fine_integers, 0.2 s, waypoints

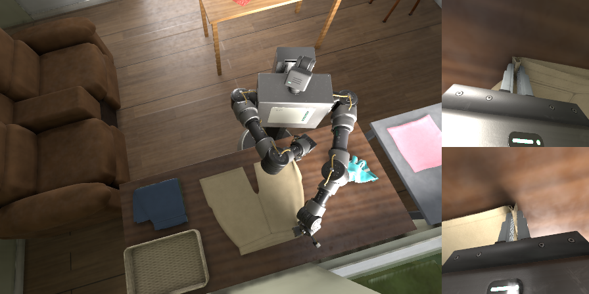R 257 69 16, -10 -3 -99, -30 95 0, 9. L 697 98 18, 13 3 -99, 31 -95 1, 9. Base. Camera 712 -255 1367, -35 -8 -93, -7 100 -7
25749,6910,1552,4611,-30046,245,861,69660,9799,1759,-30814,-4971,-2090,876,0,0,0

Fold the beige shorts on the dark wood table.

25984,6472,2532,4614,-30007,61,687,69787,9582,2101,-30847,-4970,-2156,466,-1,-2,-3
